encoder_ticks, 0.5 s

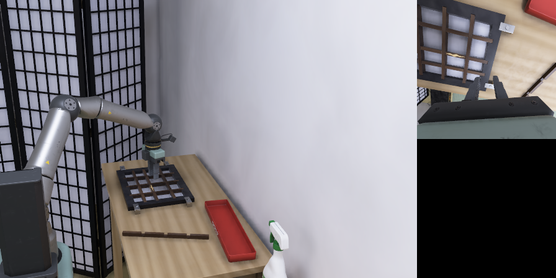R joints 21 46 -49 84 35 67 -3, 406 -458 138, -1 0 -100, -95 -31 1, 30. Torso joints 483. Camera -1236 -128 938, 88 -30 -36, -32 -95 3
2290,2570,1496,3000,2452,2807,2011,30,483

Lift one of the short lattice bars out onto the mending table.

2281,2694,1501,2783,2505,2892,2336,30,483
